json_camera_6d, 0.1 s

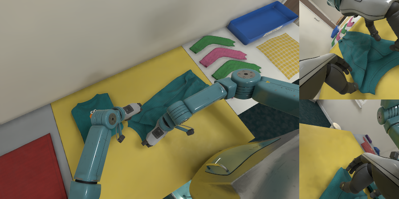R 16 177 659, -10 28 96, -75 61 -25, 38, tips 15 21 124, 21 73 125, 4 73 125. L -81 75 701, -7 31 95, -75 61 -25, 38, tips 15 -20 124, 21 -73 125, 4 -74 126. Base. Camera 722, 0 -38 -92
{"right": {"position": [0.016, 0.177, 0.659], "rotation": [0.653, 0.743, -0.147, -0.751, 0.609, -0.254], "gripper": 0.038, "thumb": [0.015, 0.021, 0.124], "index": [0.021, 0.073, 0.125], "middle": [0.004, 0.073, 0.125]}, "left": {"position": [-0.081, 0.075, 0.701], "rotation": [0.655, 0.733, -0.186, -0.753, 0.608, -0.252], "gripper": 0.038, "thumb": [0.015, -0.020, 0.124], "index": [0.021, -0.073, 0.125], "middle": [0.004, -0.074, 0.126]}, "base": [0.000, 0.000, 0.000]}

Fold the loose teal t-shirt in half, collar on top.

{"right": {"position": [0.015, 0.178, 0.659], "rotation": [0.653, 0.742, -0.152, -0.751, 0.608, -0.255], "gripper": 0.038, "thumb": [0.016, 0.020, 0.124], "index": [0.021, 0.073, 0.125], "middle": [0.004, 0.074, 0.125]}, "left": {"position": [-0.081, 0.076, 0.701], "rotation": [0.654, 0.733, -0.186, -0.753, 0.608, -0.253], "gripper": 0.038, "thumb": [0.015, -0.020, 0.124], "index": [0.021, -0.073, 0.126], "middle": [0.004, -0.073, 0.126]}, "base": [0.000, 0.000, 0.000]}
